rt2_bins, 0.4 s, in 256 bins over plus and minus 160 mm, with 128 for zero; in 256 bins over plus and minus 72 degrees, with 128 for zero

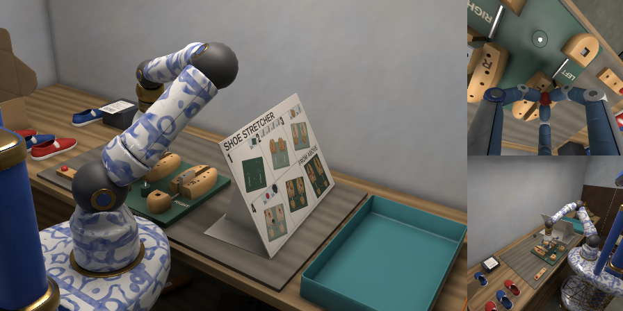R 400 195 114, 0 12 -99, -8 99 12, 16, tips 0 -16 132, 14 8 132, -14 7 132. Base. Camera -516 -695 754, 75 49 -45, 56 -83 3

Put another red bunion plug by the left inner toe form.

0 154 124 114 130 128 130 253 128 128 128 128 128 128 128 128 128 128 128 128
